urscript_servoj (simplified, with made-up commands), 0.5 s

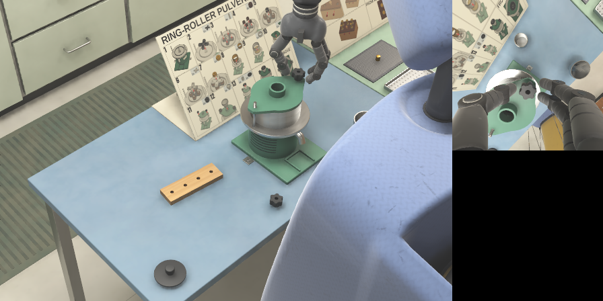R joints 108 51 -126 105 -66 5 -81, 731 -400 213, 0 0 -100, -75 -66 0, 42, tips 0 -33 177, 15 32 178, -15 31 179. Torso joints 822. Base. Camera -312 582 1360, 57 -41 -71, -58 -82 1
servoj([1.8906, 0.8986, -2.2067, 1.8276, -1.1554, 0.0910, -1.4051])
rq_move(185)
set_thumb([0.000, -0.033, 0.177])
set_index([0.015, 0.032, 0.178])
set_middle([-0.015, 0.031, 0.179])
set_torso([0.822])
set_base([0.000, 0.000, 0.0000])

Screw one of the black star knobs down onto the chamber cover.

servoj([1.9421, 0.8674, -2.2943, 1.8345, -1.0979, 0.1156, -2.3448])
set_index([0.015, 0.031, 0.178])
set_middle([-0.015, 0.031, 0.178])
set_base([0.000, 0.000, 0.0004])
